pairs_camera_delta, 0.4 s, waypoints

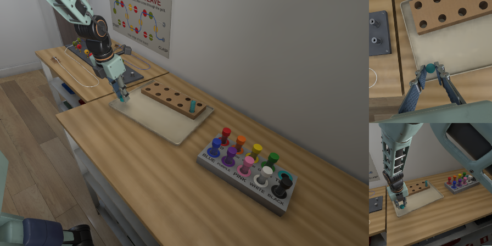R -250 -113 797, 6 58 81, 82 44 -37, 27. Base. Camera 517, 10 -75 -65

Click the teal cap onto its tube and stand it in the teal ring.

position x=+144 y=-26 z=-42 rotation rx=-0.7 ry=+5.7 rz=+5.1 grip=-27 | base forward=+0 left=+0 turn_left=+0.0
